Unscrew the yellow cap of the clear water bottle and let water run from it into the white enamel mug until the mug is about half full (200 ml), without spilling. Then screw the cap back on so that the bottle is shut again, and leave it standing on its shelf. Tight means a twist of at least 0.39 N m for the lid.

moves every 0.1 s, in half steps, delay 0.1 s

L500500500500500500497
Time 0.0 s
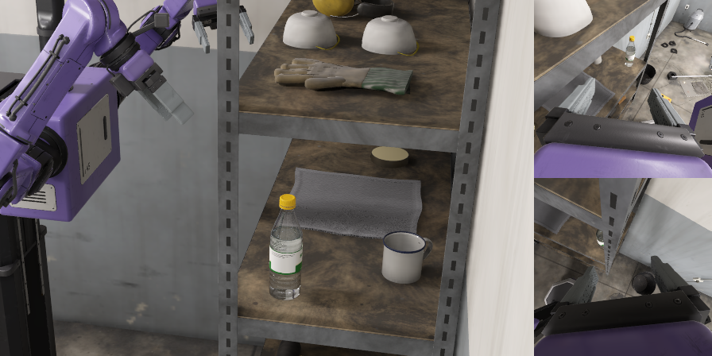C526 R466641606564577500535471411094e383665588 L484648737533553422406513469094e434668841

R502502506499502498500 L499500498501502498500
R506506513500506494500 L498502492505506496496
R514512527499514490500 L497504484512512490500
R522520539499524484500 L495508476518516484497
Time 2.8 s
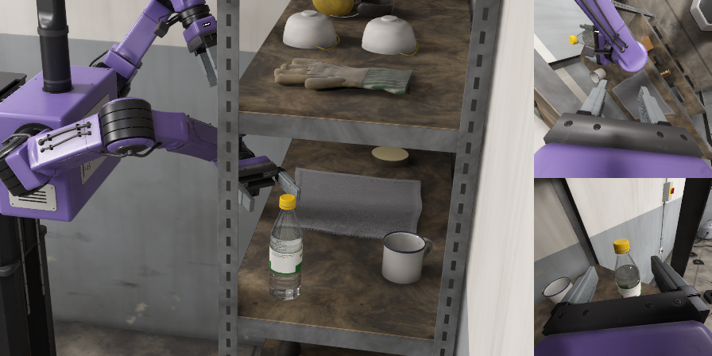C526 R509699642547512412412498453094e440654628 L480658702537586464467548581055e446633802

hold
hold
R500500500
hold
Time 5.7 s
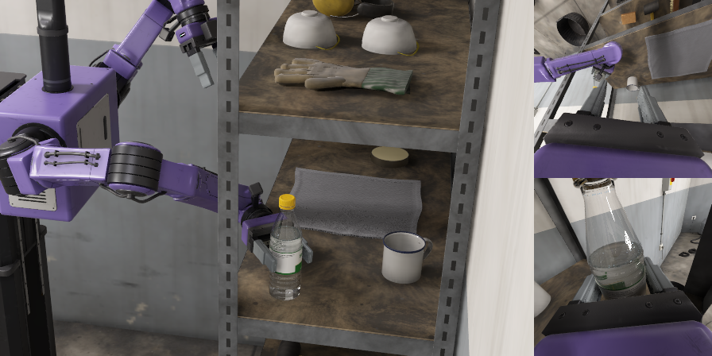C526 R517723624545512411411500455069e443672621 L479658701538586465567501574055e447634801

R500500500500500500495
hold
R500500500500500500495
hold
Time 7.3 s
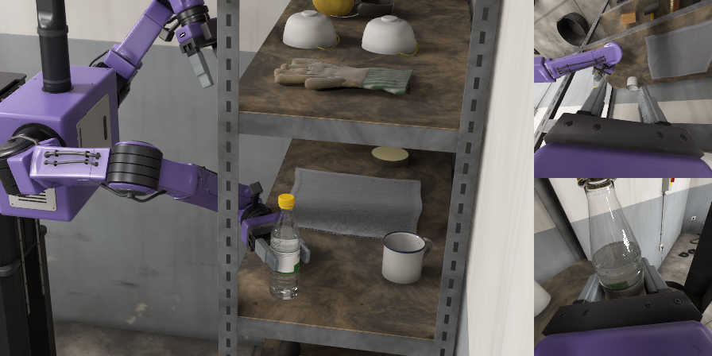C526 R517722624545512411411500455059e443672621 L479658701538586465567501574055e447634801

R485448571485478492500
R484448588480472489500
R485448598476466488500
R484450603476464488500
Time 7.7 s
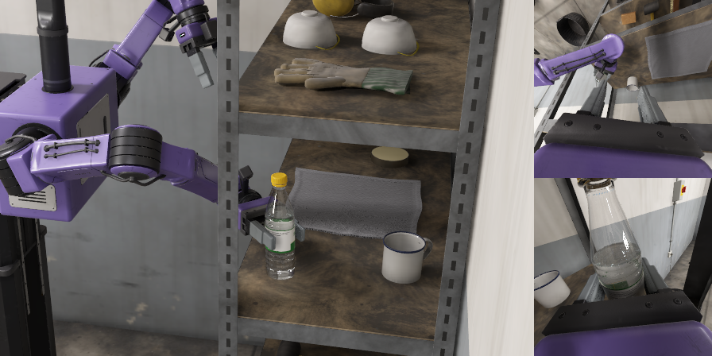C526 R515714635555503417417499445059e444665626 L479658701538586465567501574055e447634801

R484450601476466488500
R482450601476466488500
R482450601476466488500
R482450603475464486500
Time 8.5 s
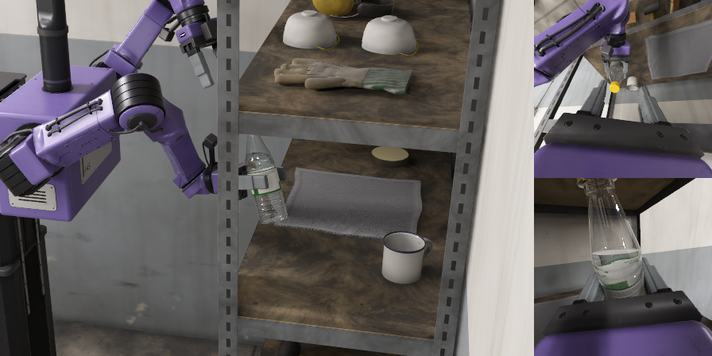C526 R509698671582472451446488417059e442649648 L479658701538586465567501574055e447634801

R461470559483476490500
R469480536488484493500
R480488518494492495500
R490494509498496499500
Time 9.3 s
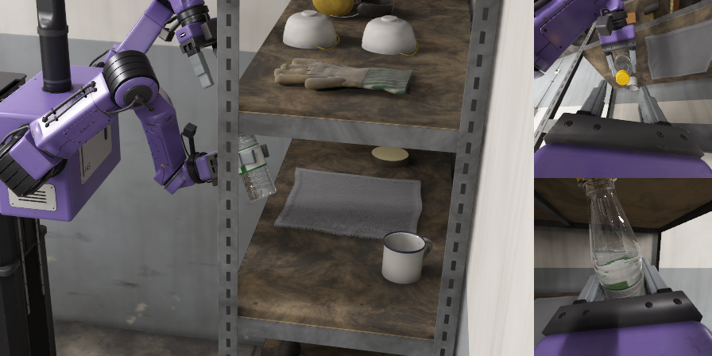C526 R502692684588463469460481410059e438642657 L479658701538586465567501574055e447634801

hold
hold
L503508497500500500496
L506520492500500500493
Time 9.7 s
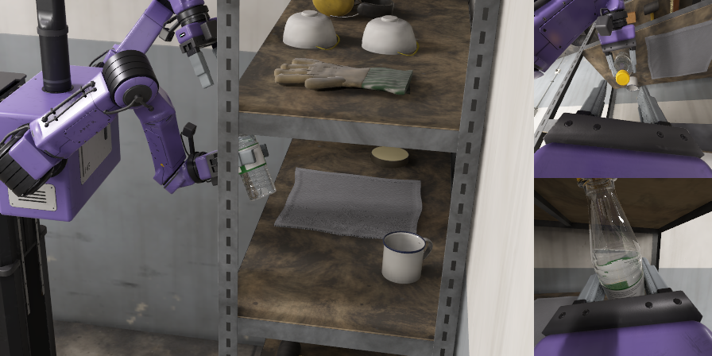C526 R501691684588463469460481410059e438642657 L479658701538586465567501574055e447634801

L513538486
L517550480
L521554479
L520548482
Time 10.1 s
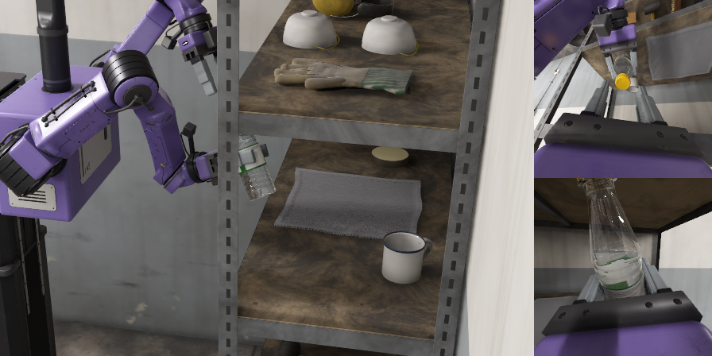C526 R501691684588463469460481410059e438642657 L481664699538586465567501574048e450635800

L515536487
L508524491500500500497
L503512495500500500497
L499504498
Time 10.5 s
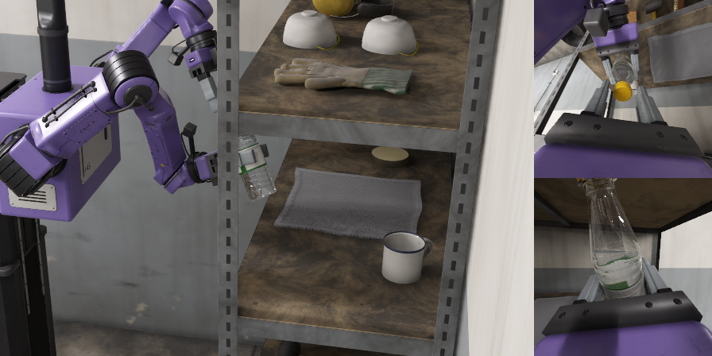C526 R502692684588463469460481410059e438642657 L484671696538586465567501574045e453637798

hold
L500498500500500500492
hold
L500498500500500500492
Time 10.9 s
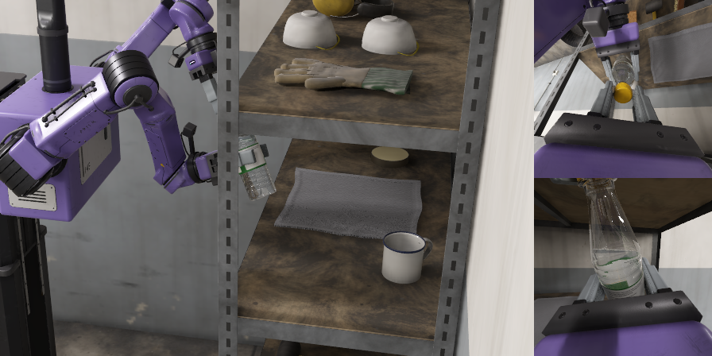C526 R502691684588463469460481410059e438642657 L484672696537586465567501574037e453637798

L498500501
L498500501500500500492
hold
L498500501500500500492
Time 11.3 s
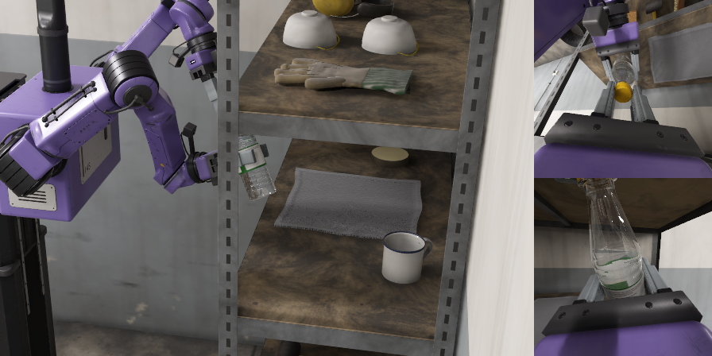C526 R502691684588463469460481410059e438642657 L485671696537586465567501574031e453637798

L498500501499496502500
L498500501495488506500
L498500501489472512500
L498500501480452518500
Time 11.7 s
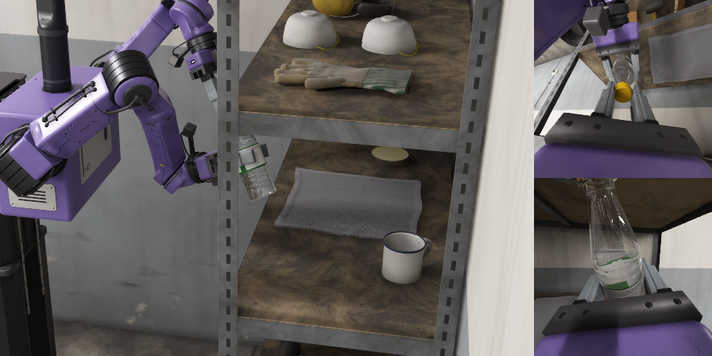C526 R502692684588463470461480410059e438642657 L485671696537586465566502575031e453637798

L499500498471432527500
R499498498501504498500 L500500500467424530500
L501500502474442524500
hold
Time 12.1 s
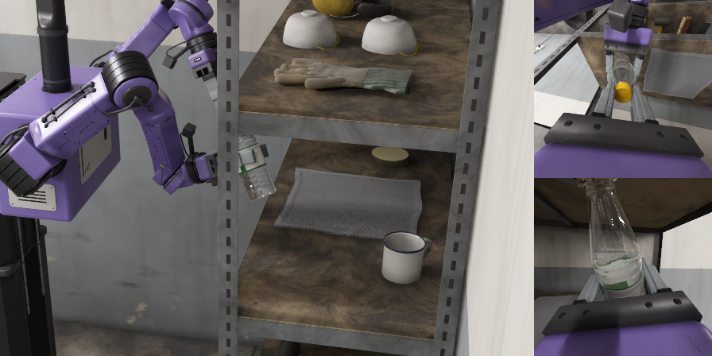C526 R502692684588463471462480410059e438642656 L484671696537586465537520591031e453637797

hold
L498498501
hold
L498498501501498502500
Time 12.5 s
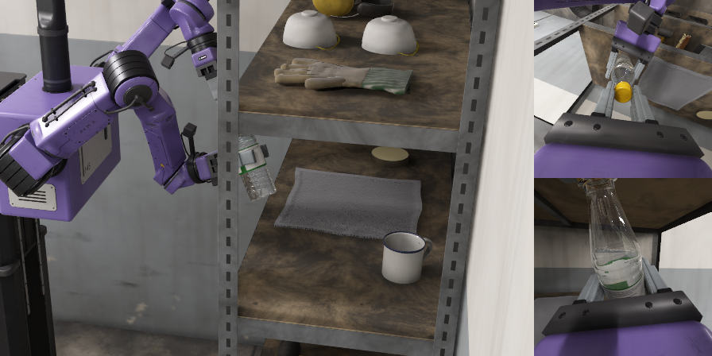C526 R502692684588463470460480410059e438642657 L485672696537586465524528593031e453637798

L498498501495486506500
L499496502487468512500
L497496503474438524500
L497496503463412536500
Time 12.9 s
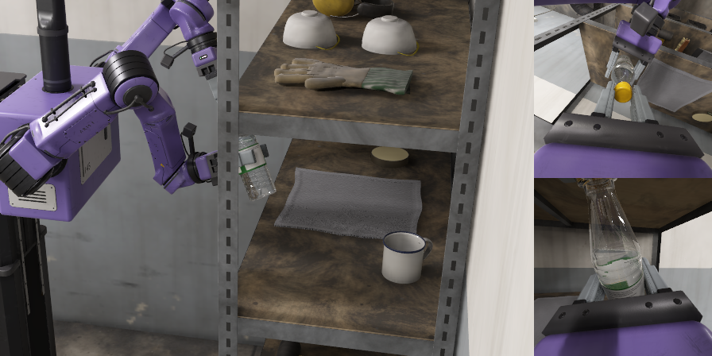C526 R502692684588463470461480410059e438642657 L485671696537586465516531594031e453637798

L496496501454394543500e492494500
L498496501453388545500
L498498501451386546500
L498498501451386546500
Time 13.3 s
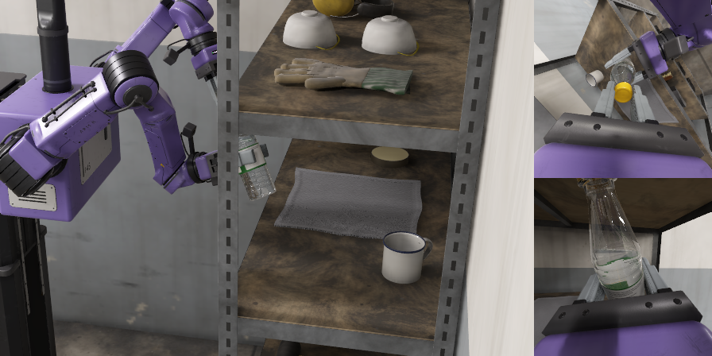C526 R502692684588463470461480410059e438642657 L484671696537586465457550575031e452636798

L499498502451386546500
L499498502451386548500
L499498502451386548500
L498498501451386548500
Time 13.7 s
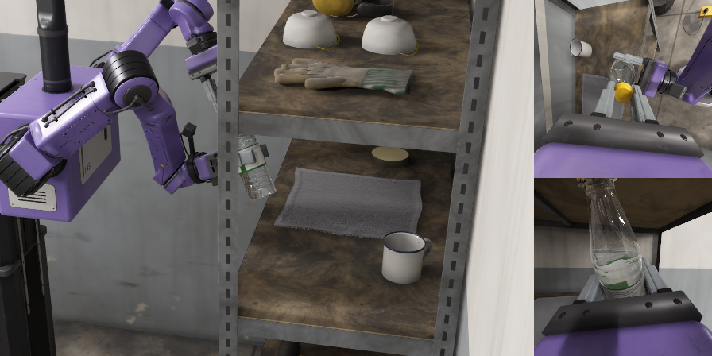C526 R502692684588463470461480410059e438642657 L485671696538586465411544513031e452636798

L496498501451386546500
L496498501451386546500
L496498501451386546500
L499498502451388548500
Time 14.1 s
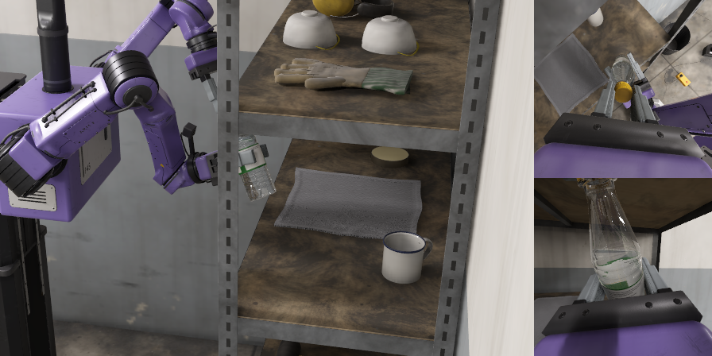C526 R501692684588463470461480410059e438642657 L485671696538586465415517450031e452636798

L498500501451388548500e493492498
L498500501451388548500
L498500501451386548500
L496500501451386548500
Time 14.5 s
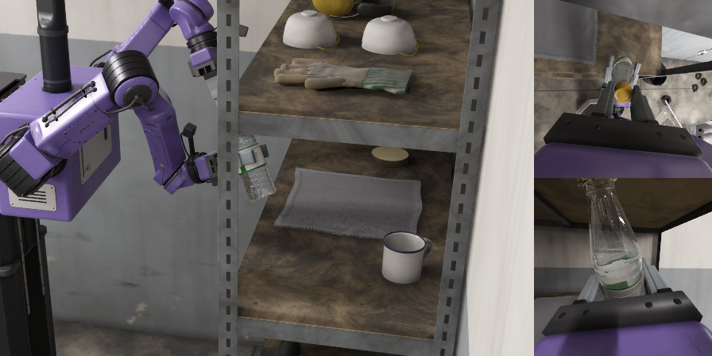C526 R502692684588463470461480410059e438642657 L485671696538586465475473407031e451635798

L498500501451386548500
L498500501451388548500
R500496500 L498500501451388546500
L498498501453394545500
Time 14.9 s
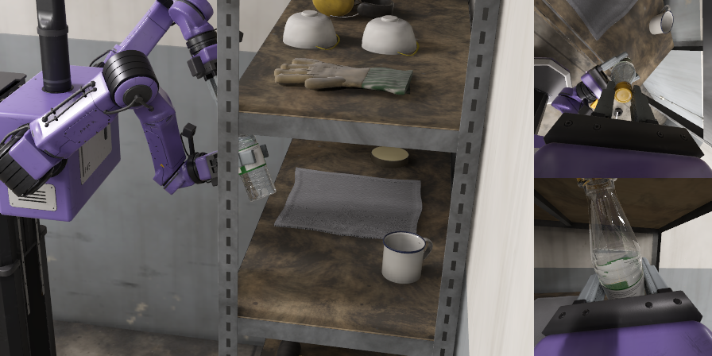C526 R501692684588463470461480410059e438642657 L484671696538586465547450427031e450635798

L496496501466422533500
L495492504480456518500
L492484507492480507500
L488474510495488506500
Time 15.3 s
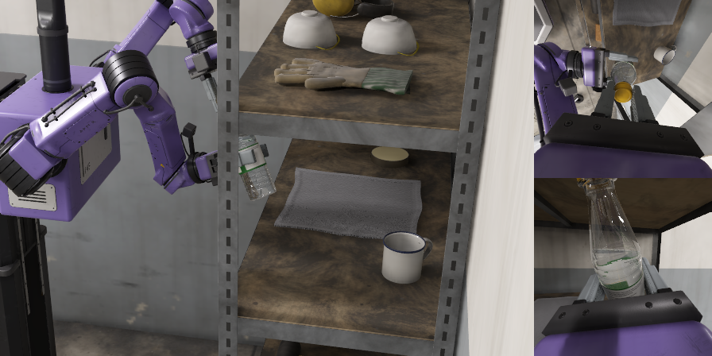C526 R502691684588462470461481410059e438642657 L484671696537586465584453472031e450634798

L484462515495486506500
L478456519493486506500
L480458516495488504500
L485466513497492503500
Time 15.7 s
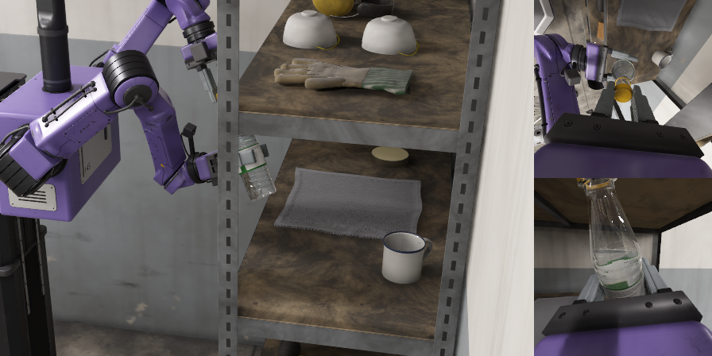C526 R502692684588462470461481410059e438642657 L482666698537586465587454480031e447633799

L492480509499494502500
L495488504
hold
hold
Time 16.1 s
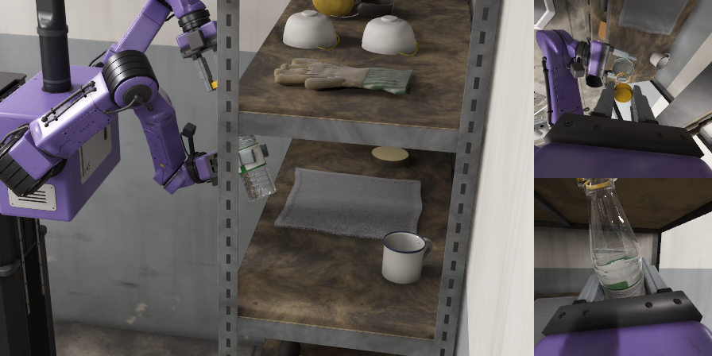C526 R501692684588462470461481410059e438642657 L480661700537586465589456486031e445632800

hold
hold
hold
R510502497499502502500
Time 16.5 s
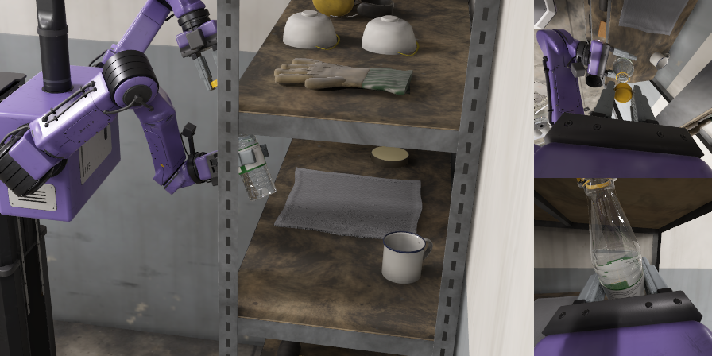C526 R501691684588462470461481410059e438642657 L480660700537586465589456486031e445632800

R521508492495504506500
R536516479493508512500
R549522467490512517500
R561528451490516524500 L500500500
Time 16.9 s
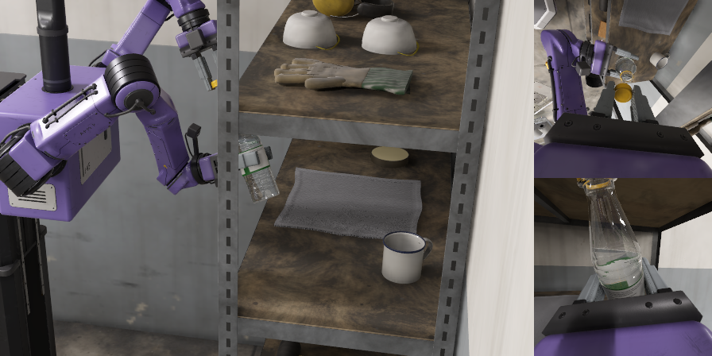C526 R504693683588464468459478412059e440644655 L480660701537586465589456486031e445632800

R569534436487520527500
R569538422484522532500
R568540413482524532500
R565538408483524534500
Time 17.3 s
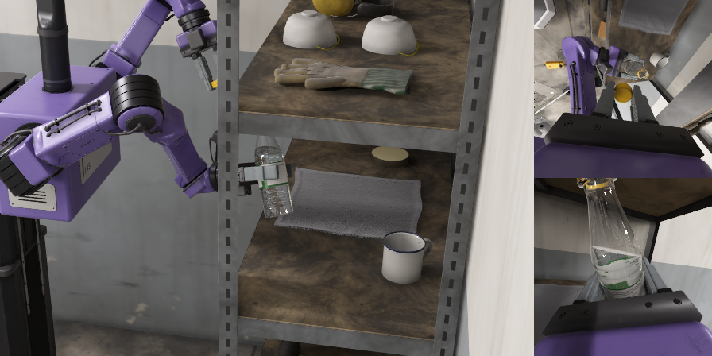C526 R516699673588475460454465419059e443650643 L480660700537586465589456486031e445632800

R563538409484524532500
R562536407485524534500
R562538407485524534500
R562536407483524534500
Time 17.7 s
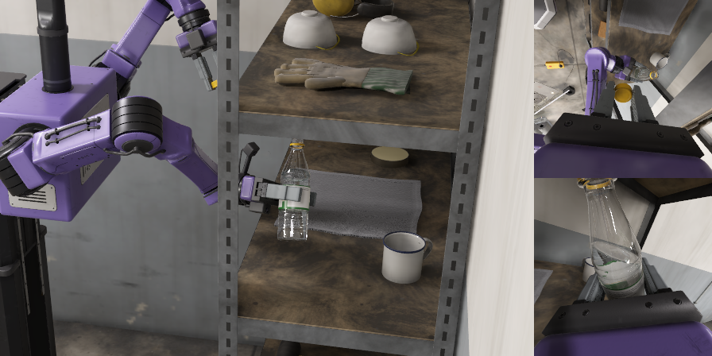C526 R527706657585488449451448430059e444657634 L480660700537586465589456486031e445632800

R561536409483522534500
R561536409483522534500
R560536407485522534500
R560534407484524532500
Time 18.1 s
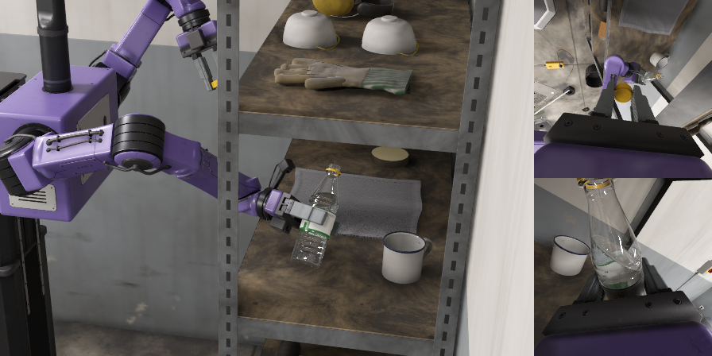C526 R539713641579499438454432443059e445663629 L480660700537586465589456486031e445632800

R558532412484524532500
R552528422486520529500
R544524435486516525500
R532516453490512517500
